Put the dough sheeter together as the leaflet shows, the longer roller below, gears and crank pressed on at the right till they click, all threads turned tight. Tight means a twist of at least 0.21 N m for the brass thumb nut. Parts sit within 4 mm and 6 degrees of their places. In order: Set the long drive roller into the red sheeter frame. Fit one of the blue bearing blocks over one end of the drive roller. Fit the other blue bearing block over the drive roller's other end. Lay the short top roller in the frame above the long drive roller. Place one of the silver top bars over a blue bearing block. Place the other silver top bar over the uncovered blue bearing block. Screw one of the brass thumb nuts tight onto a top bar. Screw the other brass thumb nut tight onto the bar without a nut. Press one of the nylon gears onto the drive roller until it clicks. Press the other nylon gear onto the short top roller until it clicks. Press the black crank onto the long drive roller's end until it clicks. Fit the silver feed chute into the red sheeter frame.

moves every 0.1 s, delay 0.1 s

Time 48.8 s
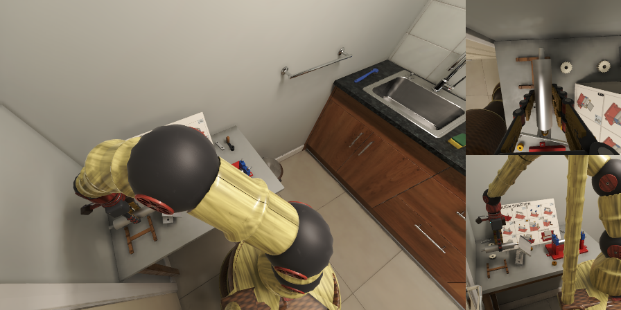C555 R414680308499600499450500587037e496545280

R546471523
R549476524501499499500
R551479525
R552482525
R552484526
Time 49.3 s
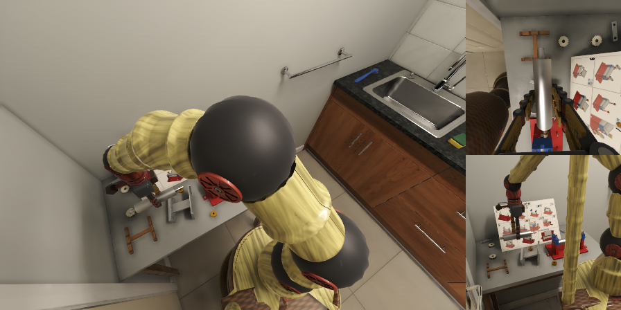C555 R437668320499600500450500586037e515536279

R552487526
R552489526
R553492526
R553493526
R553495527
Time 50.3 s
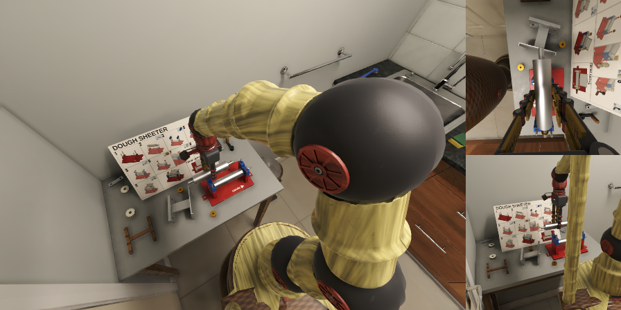C555 R486665345499600499450500586037e535531278

R534524517
R520525510
R509519503
R503509500
R502501499501500500500
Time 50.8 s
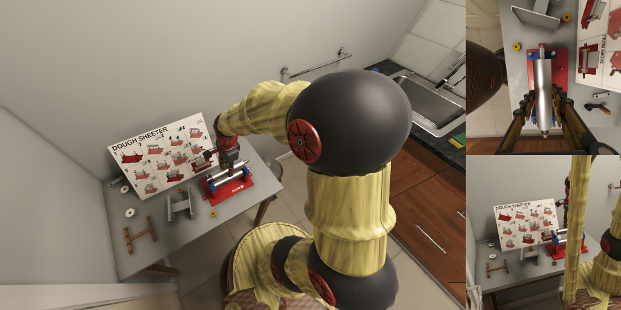C556 R500676352499600499450500586037e534534285

R502499499
hold
hold
hold
hold
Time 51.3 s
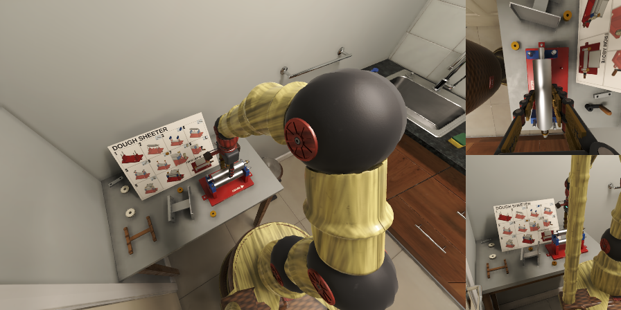C556 R500677353500600500450500586037e534534286

hold
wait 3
R501498499
R500500498500501500500
R500502497
R501503498
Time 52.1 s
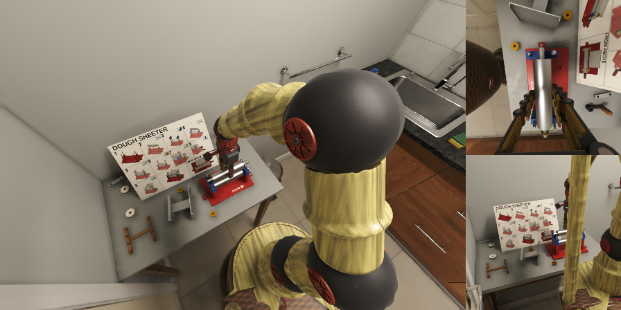C556 R500678352500600500450500587037e534535286

R501503499
R501503500
R501503500
R502503499
R502503499
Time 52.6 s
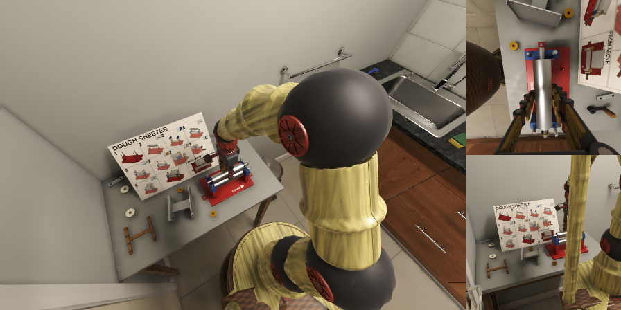C556 R500681352500600500450500587037e533536288

R502503499
R501503499
R501503499
R501503499
R501501499
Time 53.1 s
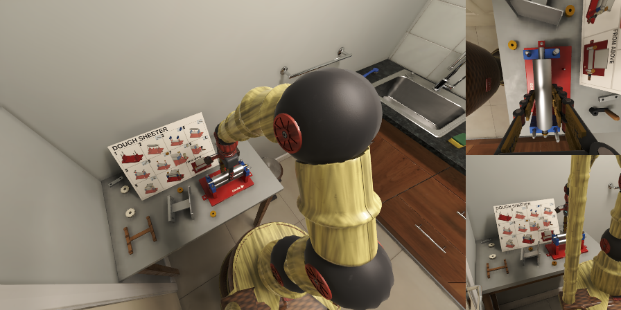C556 R500685352500600500450500587037e532537290

R501500499
hold
R501497499
hold
hold
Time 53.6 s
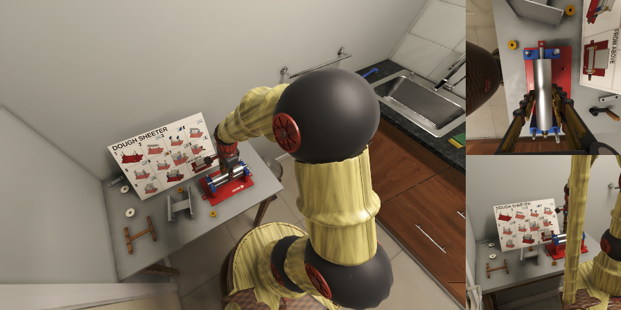C556 R500685352500600500450500587037e532537290

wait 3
R502498500500500500540
R502498500500500500540
R501498500500500500540
R501498499500500500540
R501499499500500500540
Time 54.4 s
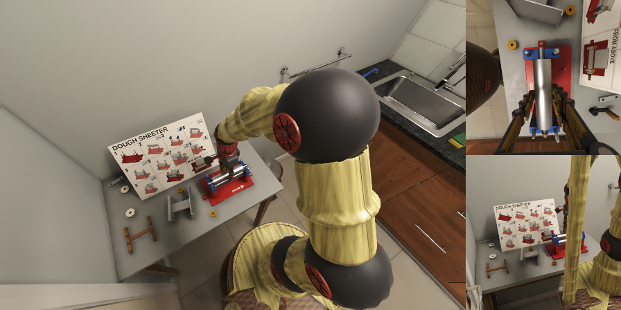C556 R500684352500600500450500587042e532537290

R502499499500500500535
hold
hold
hold
hold
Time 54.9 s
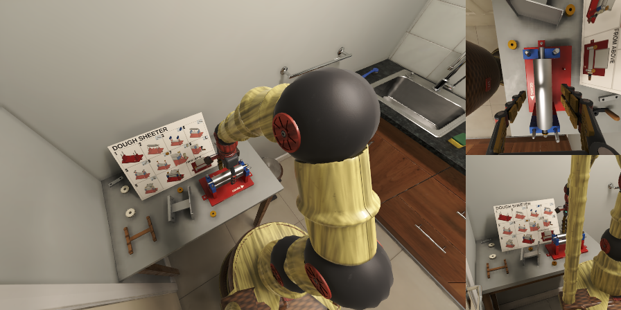C556 R500685352500600500450500587085e532537290

hold
R501498499
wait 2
R501493499
R501484499
R501474500501493501500
R502468501500482501500
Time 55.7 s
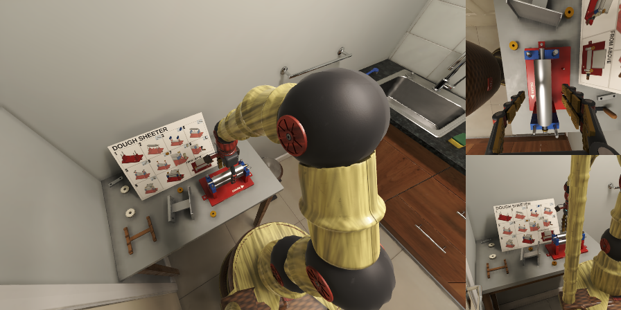C556 R500679352500600500447500585085e534535286

R502465503500472500500
R501466506500467500500
R501470511500465500500
R502476517500465500500
R501484524500465500500
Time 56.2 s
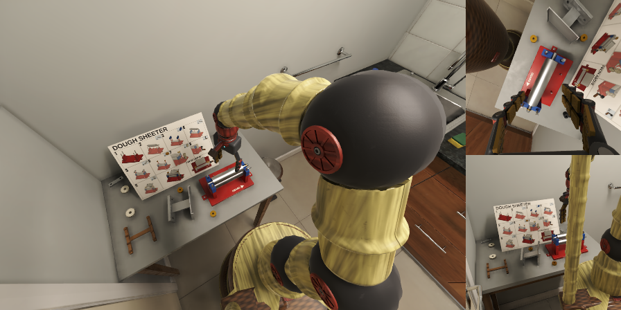C555 R500665356499600500413499549085e537532281

R500494528500465501500
R498503530500465501500
R497508530500465501500
R496511529501465500500
R496513529502465501500
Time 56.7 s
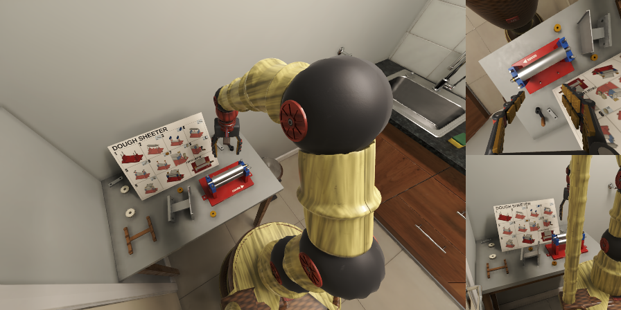C556 R498665371497600498401497488085e534534291

R495514528502465501500
R495514528502465501500
R494515527502465501500
R494515527501465502500
R493515527501465502500
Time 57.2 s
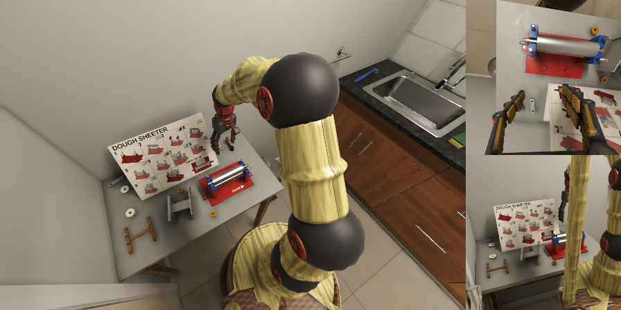C556 R494674387497600497431496428085e528543309

R493515527502466502500
R493517526502466502500
R493517526502465502500
R493517526503465502500
R493517525503465502500
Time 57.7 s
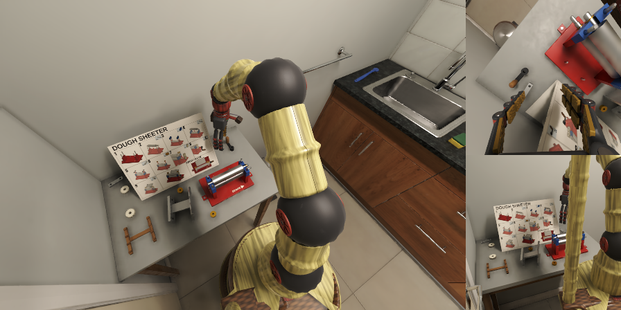C556 R490682399496600496481495402085e524550320

R494518524502465502500
R494519524502465502500
R494521522503466502500
R494522519503467502500
R496522514502471502500
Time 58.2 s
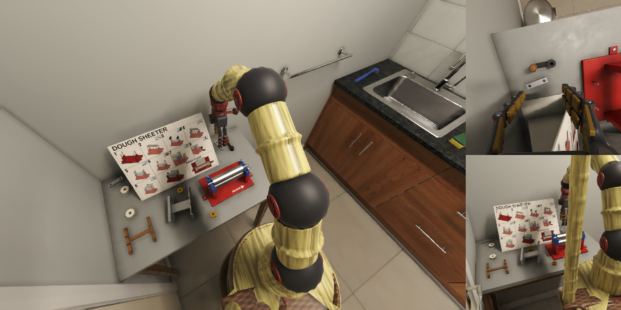C556 R486693411495600496541498409085e520561332

R498519508502480501500
R500514504502489501500
R500505501501495501500
hold
R501498499
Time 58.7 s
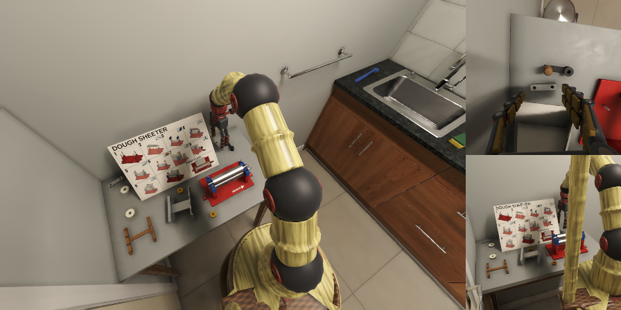C556 R485701415494600495564500423085e519568338

hold
hold
hold
R501508499
R501517499500501500500
R501524498
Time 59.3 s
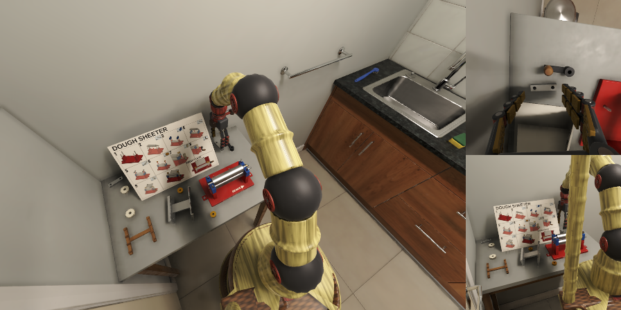C556 R485703415494600495564500423085e518569339

R501522499
R501516499501500500500
R501507500
R501501499
hold
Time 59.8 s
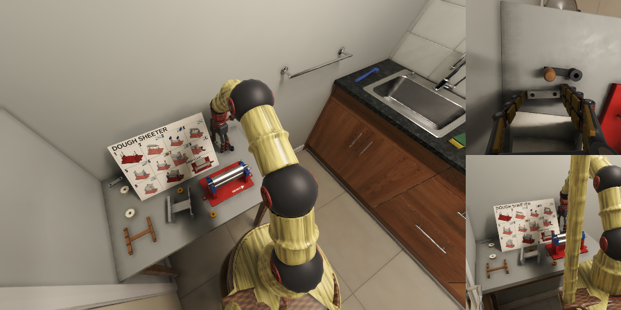C556 R485712415495600496563500423085e517574341

hold
R501499500
R501499500500500500460
R501499499500500500460
R501498499500500500460
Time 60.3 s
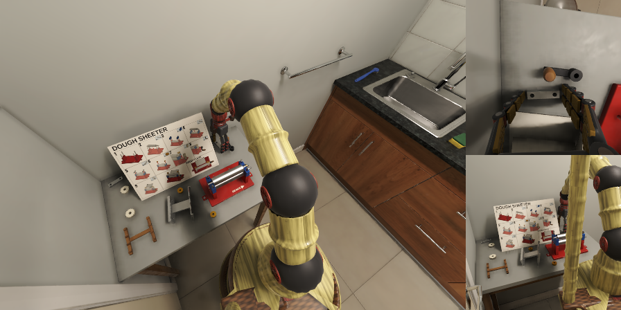C556 R485713415495600496563500423085e517574341

hold
R502498499500500500460
R501498499500500500460
R501499500500500500460
R501499500500500500490
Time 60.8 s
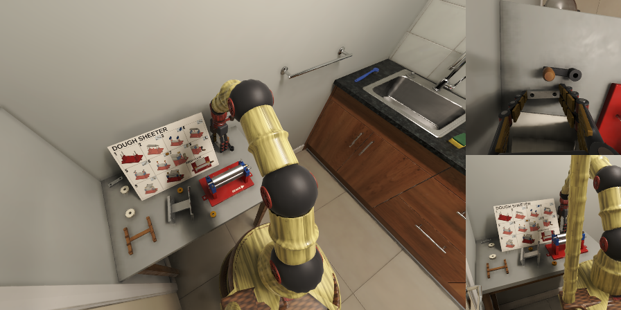C556 R485712415495600496563500423072e517574342

R502497499500500500490
R502488498500501501490
R503475497
R506459491500502500500
R511450484500502500500
